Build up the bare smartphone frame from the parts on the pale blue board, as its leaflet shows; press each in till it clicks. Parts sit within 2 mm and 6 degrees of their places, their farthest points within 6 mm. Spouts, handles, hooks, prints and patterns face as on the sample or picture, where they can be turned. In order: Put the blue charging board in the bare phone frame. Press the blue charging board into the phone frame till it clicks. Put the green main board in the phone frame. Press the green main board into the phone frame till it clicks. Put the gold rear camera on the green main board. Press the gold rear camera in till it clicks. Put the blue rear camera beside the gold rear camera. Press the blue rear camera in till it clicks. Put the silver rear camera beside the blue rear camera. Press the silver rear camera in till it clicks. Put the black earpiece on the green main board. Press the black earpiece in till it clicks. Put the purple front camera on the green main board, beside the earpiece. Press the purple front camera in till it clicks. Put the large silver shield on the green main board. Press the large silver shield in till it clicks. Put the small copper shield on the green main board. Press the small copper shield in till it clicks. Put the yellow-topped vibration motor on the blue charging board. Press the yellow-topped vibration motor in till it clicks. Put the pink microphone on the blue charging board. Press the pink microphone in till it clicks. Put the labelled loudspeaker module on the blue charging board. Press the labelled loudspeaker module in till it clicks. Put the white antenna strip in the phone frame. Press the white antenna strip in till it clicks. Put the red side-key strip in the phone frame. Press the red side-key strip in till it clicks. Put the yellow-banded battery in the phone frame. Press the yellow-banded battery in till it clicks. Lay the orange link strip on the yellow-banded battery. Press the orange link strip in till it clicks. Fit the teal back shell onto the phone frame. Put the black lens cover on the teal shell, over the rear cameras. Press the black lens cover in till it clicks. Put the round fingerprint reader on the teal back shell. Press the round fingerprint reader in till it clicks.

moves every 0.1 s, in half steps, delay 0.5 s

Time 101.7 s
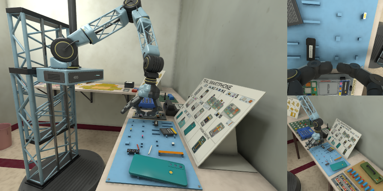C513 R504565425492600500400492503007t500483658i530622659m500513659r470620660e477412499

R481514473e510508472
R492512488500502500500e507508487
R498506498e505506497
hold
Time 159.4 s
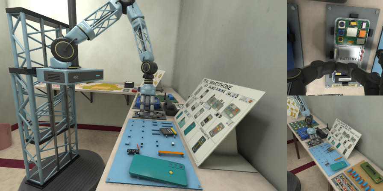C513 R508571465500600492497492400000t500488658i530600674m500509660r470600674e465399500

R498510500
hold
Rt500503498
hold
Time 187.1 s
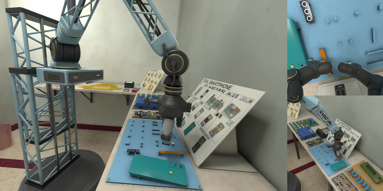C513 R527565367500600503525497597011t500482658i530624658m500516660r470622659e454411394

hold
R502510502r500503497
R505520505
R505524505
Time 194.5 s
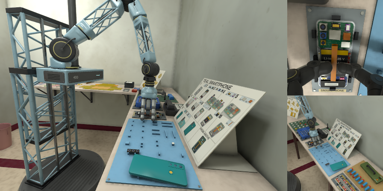C513 R510573456500600497497497400010t500482657i530623658m500515660r470623658e470400487

R500494500r500503498
R498490498
R498492491496500501500
R500496484490500500500
R498498479485500501500
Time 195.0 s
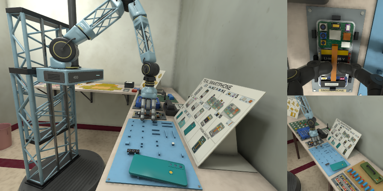C513 R510573456500600497497497400010t500482658i530623658m500515660r470622659e470400487

R497498477485500501500
R499502487
R501508496
hold
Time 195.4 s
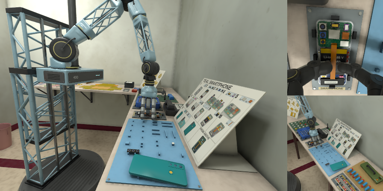C513 R510572455500600496497496400009t500482658i530623658m500515660r470624657e469399489

R500504500
R502502500
hold
R502500500t500499501
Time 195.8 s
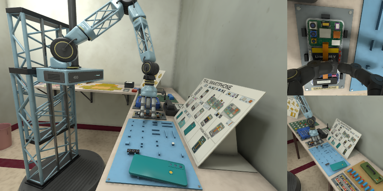C513 R509572452500599488497488401009t500482658i530623658m500515660r470625657e469401496

hold
hold
R500504500
R500506500
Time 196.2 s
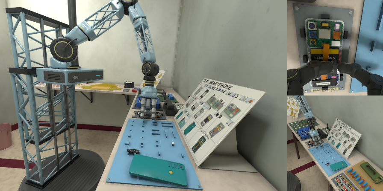C513 R510573451500599488497488401009t500483657i530623658m500515660r470625657e469402496

R500508500
R500510500t500498502
R500512498
R500514498t500497503
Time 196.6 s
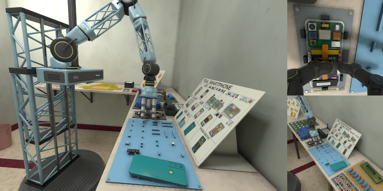C513 R510573451500599488497488401009t500483657i530623658m500515660r470625657e469402496

R500514498
Rt500496505
Rt500495505
Rt500495506
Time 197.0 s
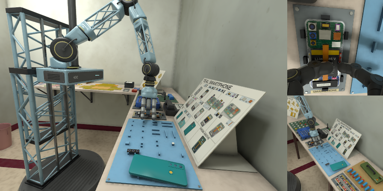C513 R510573452500599488497488401008t500484656i530623658m500515660r470625657e470402496

R500510498t500492506m500503500
R500498498t500487507m500506500
R499484496t500482507m500509500e487494520
R500462484t500478504m500511500
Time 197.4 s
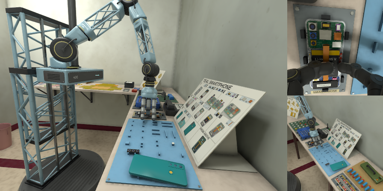C513 R510574452500599488497488401008t500484655i530623658m500515660r470625657e470402495

R500448461500502500500t500481502m500511500
R501454422504504501500t500491499m500512501
R502474390505504503500t500495503m500512506
R505488376505504503500t500496507m500511510e526504420
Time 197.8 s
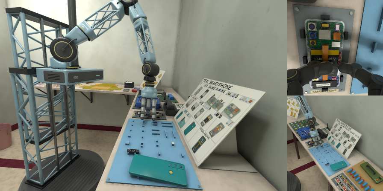C513 R510573451500599488497488401010t500483656i530623658m500516660r470625657e470402495

R503496376506504501500m500507509e528512418
R503498374506504501500
R503500365506504501500
R502500361506504501500
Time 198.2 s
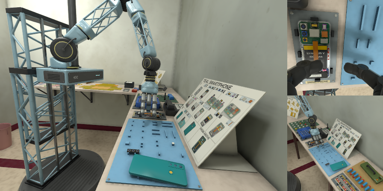C513 R510564442499599489496489401047t500460661i530623659m500530660r470625657e466397491

R501500363506504501500
R501500363506506501500
R501500363506506501500e518538408
R503498364506504499500e516540409
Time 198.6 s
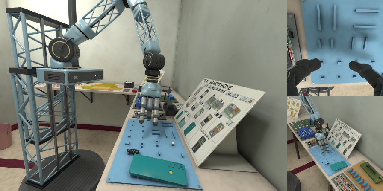C513 R510562415497600494493494400062t500456668i530623659m500542670r470625657e472398472

R503498365506504499500
R501500375506504501500
R502502388504504501500
R503506411502504498500
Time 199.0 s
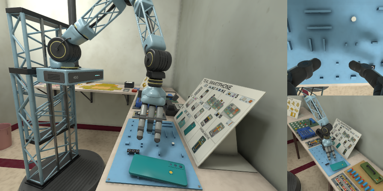C513 R510563385496600499490499401062t500456669i530623659m500541671r470625657e476404450

R500510433502502498500
R499512459
R500512482
R501508494
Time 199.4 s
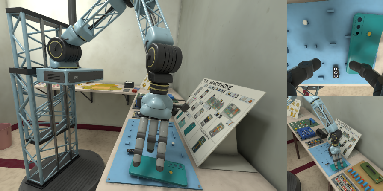C513 R510562356495600505486504401062t500457668i530623659m500541671r470625657e479414430

hold
R500500500
hold
hold
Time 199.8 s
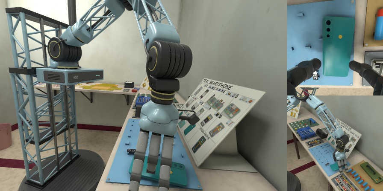C513 R510564341495600508485507401062t500457668i530623659m500541671r470625657e479422418

R502508500
R502516502502502502500
R502520502
R502520502
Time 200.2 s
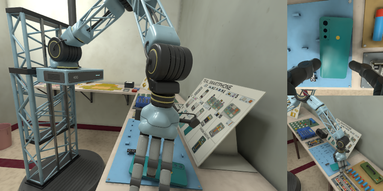C513 R510565340495600507485507401062t500457668i530623659m500541671r470625657e479423417

R500514502
R500508500
hold
Rm500501500
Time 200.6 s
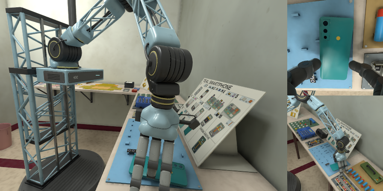C513 R511567340495600508484507402062t500457668i530623659m500541671r470625657e480424417

hold
hold
Rt500503496m500498496
Rt500505492m500495492
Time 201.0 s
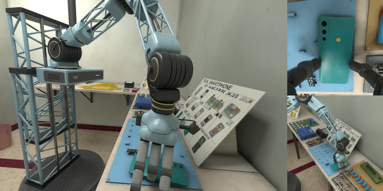C513 R511570340494600508484507402061t500456668i530623659m500541670r470625657e481426416

Rt500505495m500498500
Rt500502500i500499500m500496500r500496503
Ri500496503m500494501r500493506
Ri500495504r500492506
Rt500503501i500497502r500492506
Ri500499501r500492506
Rr500494505
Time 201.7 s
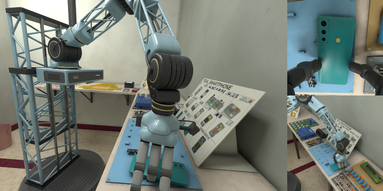C513 R511570340494600508484507402057t500459663i530623659m500540665r470625657e481426416

Rr500494504
Rt500504498i500501499m500495498r500493505
R502498502
R500490502
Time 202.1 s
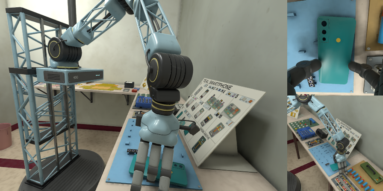C513 R511570340494600508484507402058t500458665i530614666m500539667r470616663e481426416

R500478508i500498501r500495503
R499464524e494472525
R498464547500498498500i500496502r500498501e493460541
R497478581i500496503r500498501
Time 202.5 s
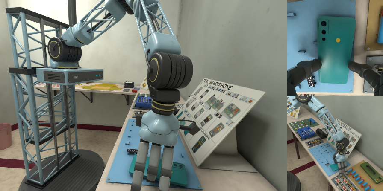C513 R511570340494600508484506402057t500458666i530614666m500539667r470613666e481426416

R496492610498496500500i500495503
R497500626496496499500
R497500635496496499500t500503500i500498501
R495500636498496500500
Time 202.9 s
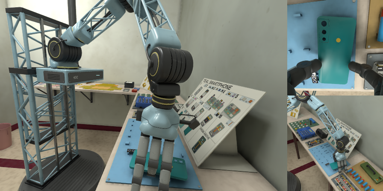C513 R511566343494600508484507402058t500458665i530612667m500539667r470607670e480422419

R495500636498496498500e484462582
R497500636498496498500
R497500636498496500500
R497500636498494500500
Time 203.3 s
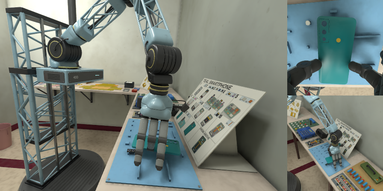C513 R510563365496600506487505401058t500458665i530606671m500540667r470606671e478411434

R495500636
R495500636498496498500
R496500632498496498500
R496500622500496498500
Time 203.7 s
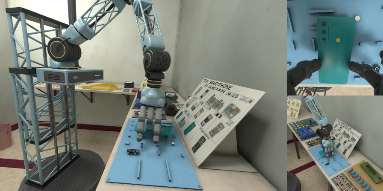C513 R510563395497600503489503401058t500458666i530606671m500539667r470606671e475402452

R496502602500496500500e480494565
R497508579500496500500e488500555
R498512557
R500514529
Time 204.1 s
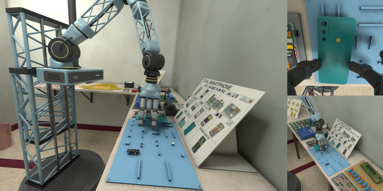C513 R509563424499600501493501400058t500458666i530606671m500539667r470606671e469396470

R500512510
hold
hold
hold
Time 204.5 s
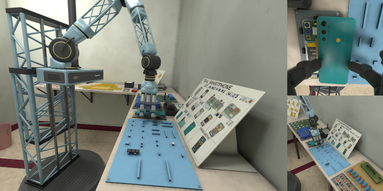C513 R509564447499600500496500400058t500458666i530606671m500539667r470606671e465394484

hold
R499502512
R499504524
R498506526498498500500
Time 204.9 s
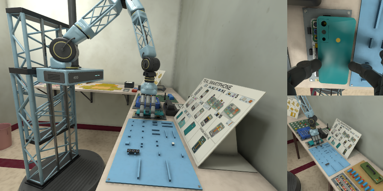C513 R509566451499600500496500400058t500458666i530606671m500539667r470606671e466395486

R498506520
R498508510
R500510502
R500512500
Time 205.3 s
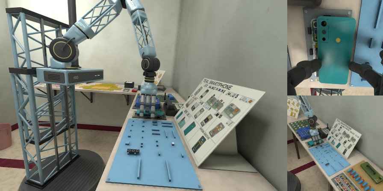C513 R509566452499600501496501400058t500458666i530606671m500539667r470606671e466395486

R500512500
R500510500
R500508500
hold
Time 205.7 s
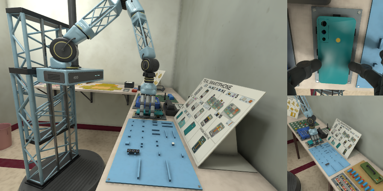C513 R508568457500600500497500400058t500458666i530606671m500539667r470606671e466396489

hold
R500506500
R500512500
R500516500
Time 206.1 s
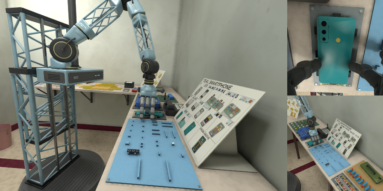C513 R508570457500600500497500400058t500458666i530606671m500539667r470606671e468398488

R500520500
R500524500
R500528500
R500530500498500500500
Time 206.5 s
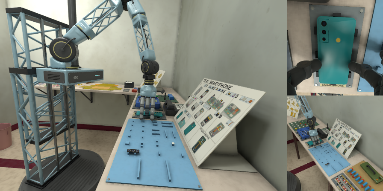C513 R508571457500600500497500400058t500458666i530606671m500539667r470606671e468398488

R500534500
R500534498
hold
hold
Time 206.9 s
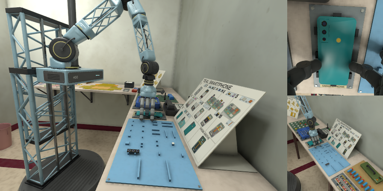C513 R508571457500600501497501400059t500458664i530606671m500540666r470606671e469398487

R500512500t500502501m500497501
R500494500t500501500m500499500
R500486500t500499501m500501501
R500482498t500500501m500501501
R500488498t500498503i500503498m500502504r500502499
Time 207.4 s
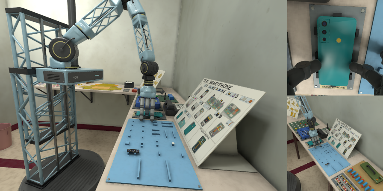C513 R508572457501600501497501400059t500458663i530607670m500541664r470606671e469398485

Rt500499503i500510493m500501504r500510493
Ri500513490r500514490
R498500500t500500502i500513491m500499502r500514490
Ri500509493r500509493
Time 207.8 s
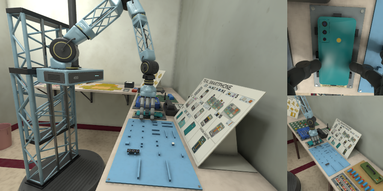C513 R508570457500600500497500400059t500458664i530607670m500541665r470606671e467397487

Rm500499500r500506495
R500494498t500505494i500503497m500495494
R499482494t500509490i500502498m500492490
R497480477t500511490m500490491
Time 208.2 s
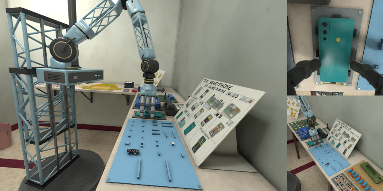C513 R509569457500600500497500400063t500456667i530615665m500543669r470613666e466396488

R493490449t500509494m500490495
R489498418m500490499
R486500395m500490500
R483500382t500502501m500495500
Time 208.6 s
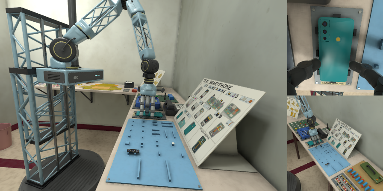C513 R508568456500600500497500400060t500457667i530623658m500541669r470623658e466396488

R482500375498502500500t500503501m500495500e516508428
R483500371t500504501m500495500e515510430
R483500371t500506501m500496500e513512423
R482500369498500502500e509512420
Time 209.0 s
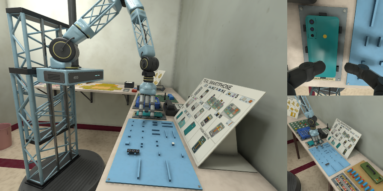C513 R507566446500600500497500400036t500469657i530624657m500528660r470624657e466394481

R481500371t500504500e507514422
R483500373498500500500t500504500e505518423
R483500371t500499499m500499499
R484500378t500501499i500496503m500496498r500497503
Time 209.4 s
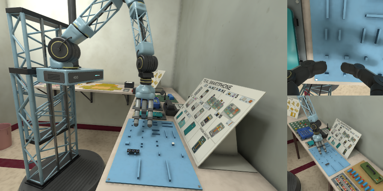C513 R503566419500600500496500400026t500471658i530624657m500521660r470624657e469395464

R485500390t500501500i500501500m500499500r500501499
R487502409t500501500i500501500m500499500r500501500
R489508430t500502500m500502501
R492512451t500502500
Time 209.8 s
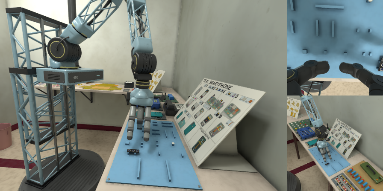C513 R499566391500600499497499400019t500476658i530624657m500519660r470624657e470398446

R497514475
R499510494498500500500i500501498
R500504500r500501499
Ri500503497
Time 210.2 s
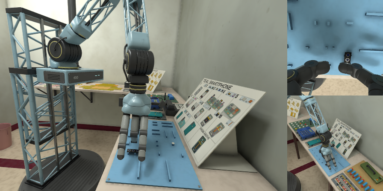C513 R495566367500600499497499400016t500477658i530625657m500517660r470624657e470403431

Ri500503497
Ri500503497r500502498
R502504500i500503497
R502514500i500503497
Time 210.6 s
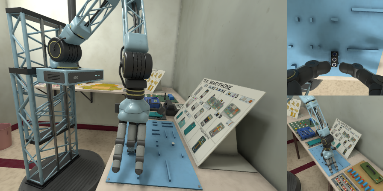C513 R494569360500600499497499400016t500479658i530623659m500518660r470624658e471406426

R502520500i500503497
R502520500
R500516500i500503497
R500510500i500507494
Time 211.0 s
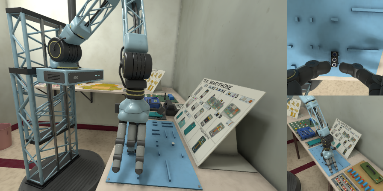C513 R494569360500600498497498400016t500479658i530620661m500518660r470623659e471406426

R500506500
Ri500508493
Ri500503497
hold
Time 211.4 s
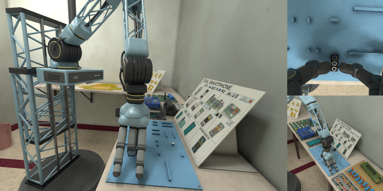C513 R494573360500600498497498400016t500479658i530618663m500518660r470623659e472408424

hold
Rt500503500m500497500r500502498
Rt500505500m500495500
hold
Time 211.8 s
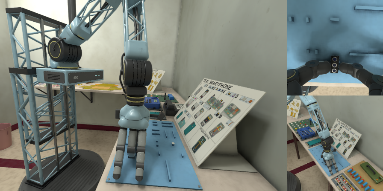C513 R494574360500600498497498400016t500479658i530624658m500518660r470623659e472409423

Rt500500499m500499499r500502498
Rt500500499i500496503r500500499
Ri500494505r500499501
Rt500502499i500494505m500499500
Ri500495504r500501499
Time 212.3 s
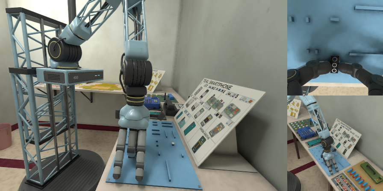C513 R494574360500600498497498400013t500480658i530625657m500516660r470622659e472409423

hold
Ri500497502
Rr500498501
Rr500497502
